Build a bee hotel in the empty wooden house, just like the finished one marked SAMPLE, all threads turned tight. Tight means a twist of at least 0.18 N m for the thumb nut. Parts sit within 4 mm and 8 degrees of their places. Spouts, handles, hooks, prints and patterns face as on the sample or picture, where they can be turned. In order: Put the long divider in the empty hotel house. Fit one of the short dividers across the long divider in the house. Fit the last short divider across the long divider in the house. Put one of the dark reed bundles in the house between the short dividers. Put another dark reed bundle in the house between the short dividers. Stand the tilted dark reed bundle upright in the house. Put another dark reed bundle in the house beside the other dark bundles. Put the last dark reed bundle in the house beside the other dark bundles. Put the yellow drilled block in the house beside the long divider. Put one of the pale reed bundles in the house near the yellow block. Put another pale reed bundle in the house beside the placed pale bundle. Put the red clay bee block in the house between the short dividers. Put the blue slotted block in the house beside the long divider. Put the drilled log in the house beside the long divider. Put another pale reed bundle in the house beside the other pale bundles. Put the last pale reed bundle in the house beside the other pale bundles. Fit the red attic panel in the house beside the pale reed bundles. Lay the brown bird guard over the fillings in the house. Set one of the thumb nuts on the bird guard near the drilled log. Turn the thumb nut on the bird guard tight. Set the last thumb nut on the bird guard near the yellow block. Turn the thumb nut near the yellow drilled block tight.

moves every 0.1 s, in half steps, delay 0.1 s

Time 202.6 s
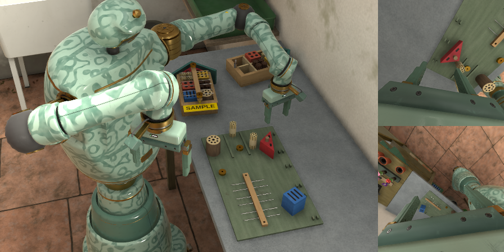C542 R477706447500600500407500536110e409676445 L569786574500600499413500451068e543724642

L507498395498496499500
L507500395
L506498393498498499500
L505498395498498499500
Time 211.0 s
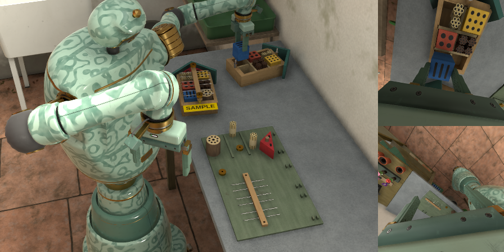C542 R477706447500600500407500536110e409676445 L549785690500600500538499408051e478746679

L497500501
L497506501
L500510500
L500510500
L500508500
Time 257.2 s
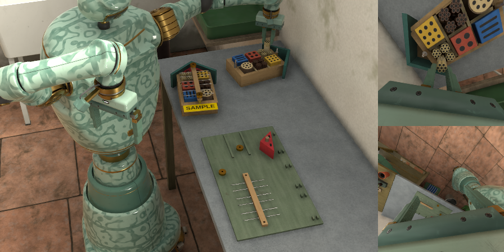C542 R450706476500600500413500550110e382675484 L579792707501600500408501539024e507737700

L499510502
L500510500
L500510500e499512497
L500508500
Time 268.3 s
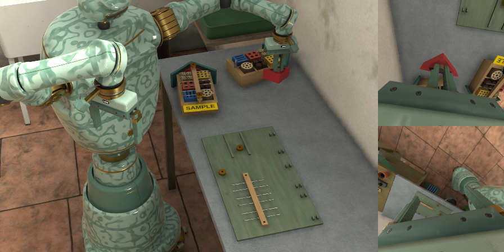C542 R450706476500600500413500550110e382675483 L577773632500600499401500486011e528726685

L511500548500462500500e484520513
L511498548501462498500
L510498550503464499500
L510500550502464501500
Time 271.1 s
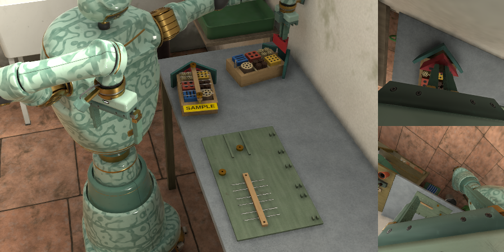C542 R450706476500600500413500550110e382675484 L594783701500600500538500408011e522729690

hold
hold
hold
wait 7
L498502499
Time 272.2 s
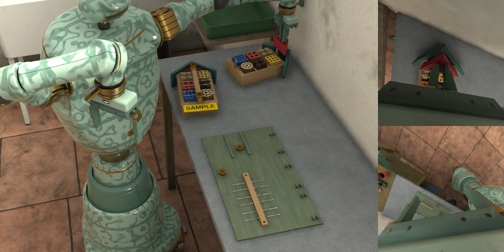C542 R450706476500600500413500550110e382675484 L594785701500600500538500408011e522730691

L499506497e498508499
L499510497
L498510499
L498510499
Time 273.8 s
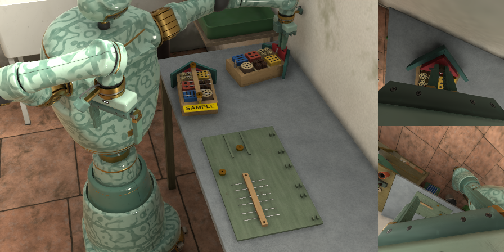C542 R450706476500600500413500550110e382675484 L594794701500600500538500408011e522731690

L500508500
L500510500
L500510500
L498510499
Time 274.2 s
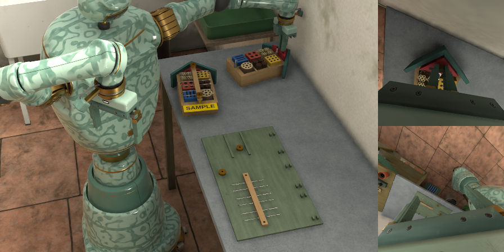C542 R450706476500600500413500550110e382675484 L594797700500600500538500408011e523731690

L497510501
L499510502
L499510502
L500508500
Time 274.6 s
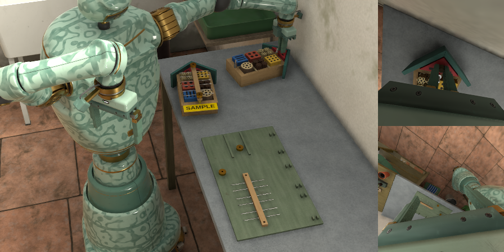C542 R450706476500600500413500550110e382675484 L594799701500600500538500408011e523731689

L500508500
L500510500
L500510500
L500510500e502494497
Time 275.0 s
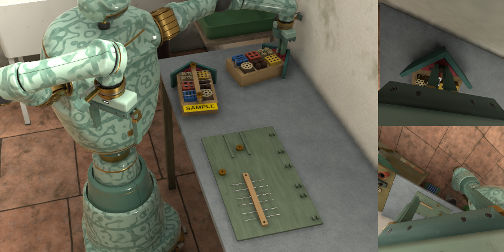C542 R450706476500600500413500550110e382675484 L594802701500600500538500408011e524731689

L497510501e501492498
L497506501e500494500
L500502500
hold
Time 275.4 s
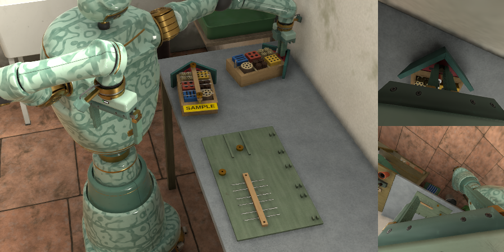C542 R449706476500600500413500550110e382675484 L594803700500600500538500408011e525729688

L500500500
hold
hold
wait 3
L499500502500500500510
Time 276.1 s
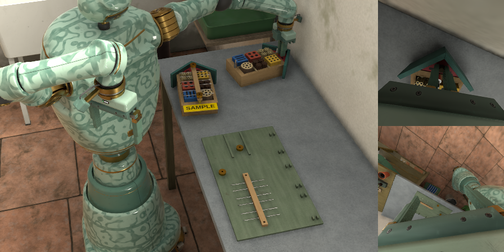C542 R450706476500600500413500550110e382675484 L594803700500600500538500408011e525729688

L499500502500500500507
hold
hold
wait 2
L500486500
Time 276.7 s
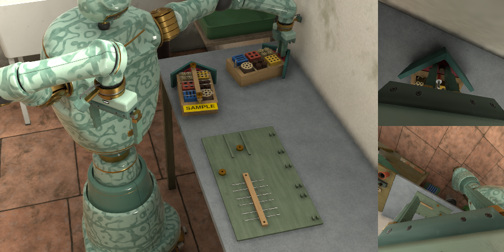C542 R450706476500600500413500550110e382675484 L594803701500600500538500408018e525729688

L499470497
L496450492
L494438484500502500516
L489444459500508500500
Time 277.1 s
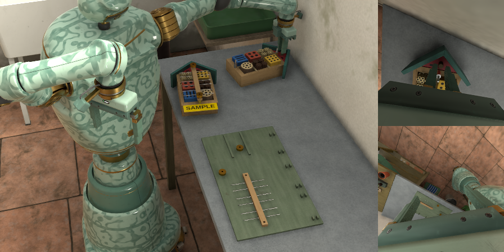C542 R450706476500600500413500550110e382675484 L594797700500600500538500407018e523730690

L482458433500518500500
L475474411500526500500
L471488399500530500500e483510511
L469496395499532502500e492508504
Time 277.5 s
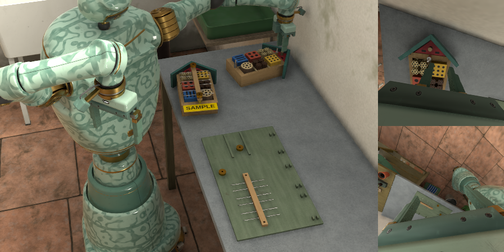C542 R450706476500600500413500550110e382675484 L590787687501600500526500404034e517730694

L470500394499532502500e504500498
L470502394499530502500e509496494
L470502394499530502500
L470500394499530502500
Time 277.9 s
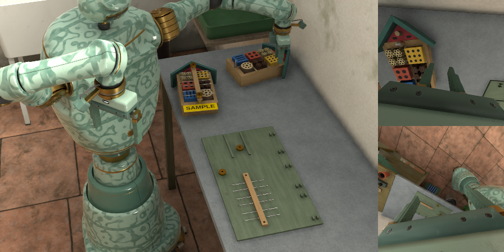C542 R450706476500600500413500550110e382675484 L584787664501600501503501400034e517731694

L470502394498530503500
L470502394498530503500
L468502393497528501500
L470500394497528501500
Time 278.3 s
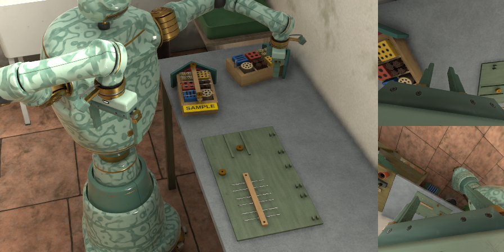C542 R450706476500600500413500550110e382675484 L578787641501600500481501402034e524727690

L469500395499530502500
L469500395499530502500
L470500396500530500500
L472498397500530500500e548476431
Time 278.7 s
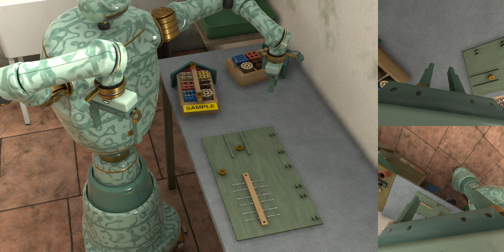C542 R450706476500600500413500550110e382675484 L571787618501600500460500408034e533723679

L470498396497528501500e544472426
L470498396497528501500
L472500397500530500500
L472500397500530500500
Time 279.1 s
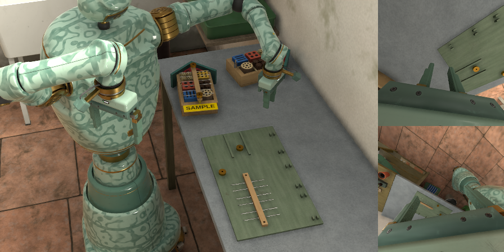C542 R450706476500600500413500550110e382675484 L564787595501600500440500420034e543718663

L472500397497528501500
L472498397497528501500
L472498397498528499500
L472500397500530500500
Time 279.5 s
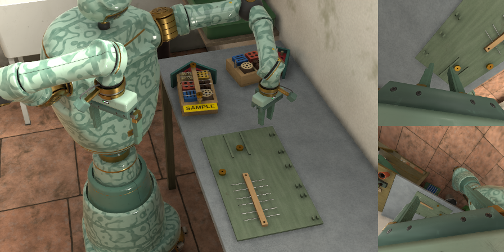C542 R450706476500600500413500550110e382675484 L558787572500600500424500435034e549716642

L473498396500530500500e498492398
L472498397498528499500e491496401
L472498397498528499500
L472502397498530499500
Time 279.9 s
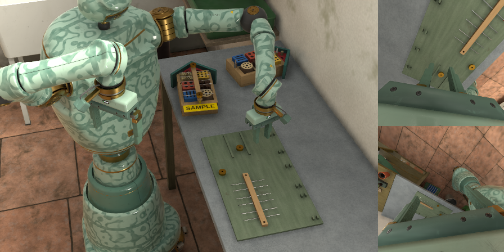C542 R450706475500600500413500550110e382675484 L552787549500600500412500453034e548715619

L474506399498530499500
L477518411498530499500
L481530427498526499500
L488542449498516499500
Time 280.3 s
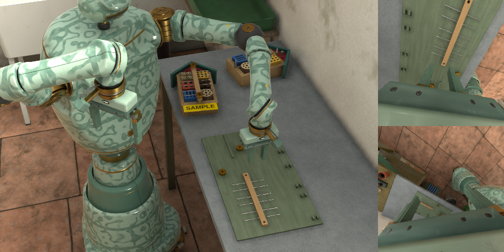C542 R450706475500600500413500550110e382675484 L545789527500600500403500475034e542719598

L493550467
L498556482
L502558494
L503548499
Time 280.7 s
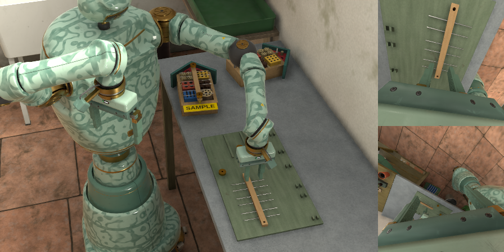C542 R450706476500600500413500550110e382675484 L543800518500600500402500482034e537727589

L502532501
L502516501
L502504501
hold
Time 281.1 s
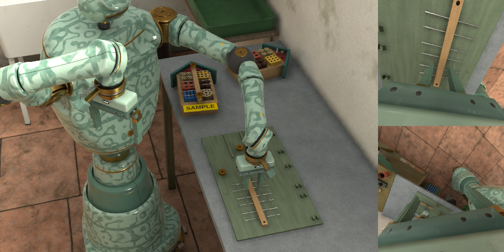C542 R450706476500600500413500550110e382675484 L543808518500600500402500482034e536732588

hold
hold
L499506502
L497512501
L496520502
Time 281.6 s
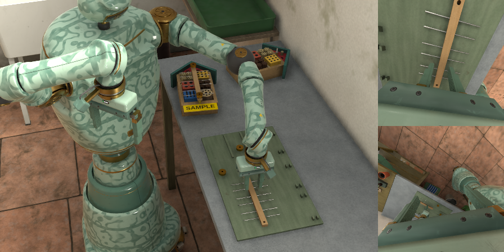C542 R450706476500600500413500550110e382675484 L543809518501600499402500482034e536733588

L497524501
L497522501
L499516502
hold
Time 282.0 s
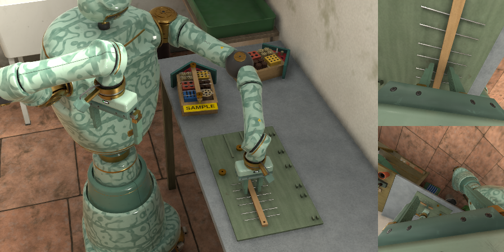C542 R450706475500600500413500550110e382675484 L543814518500600500402500482034e535736587

L500500500
L500498500500500500476
hold
hold
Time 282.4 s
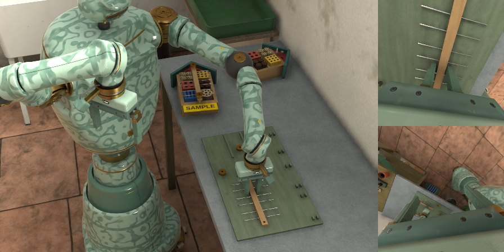C542 R450706476500600500413500550110e382675484 L543815518500600499402500482017e535736587

hold
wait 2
L499488502500500500504
L499470502e506476502
L500444500
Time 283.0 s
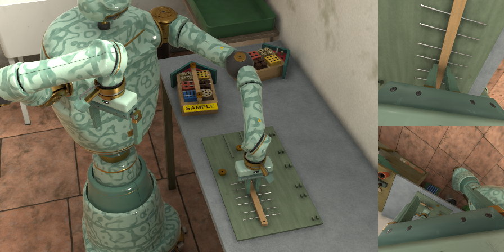C542 R450706475500600500413500550110e382675484 L543813518500600500402500482017e535736587

L499422502
L500408507
L502404516
L506416542501508503500
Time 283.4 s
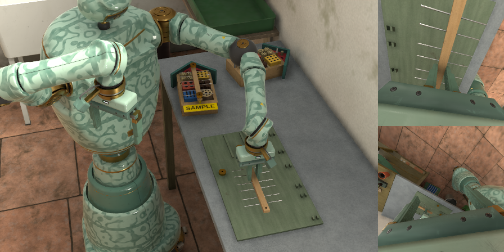C542 R450706475500600500413500550110e382675484 L543795519501600499402501482017e538726590

L510436572501516503500
L514460591502520501500
L518480600502524501500e532480593
L516494602502526501500
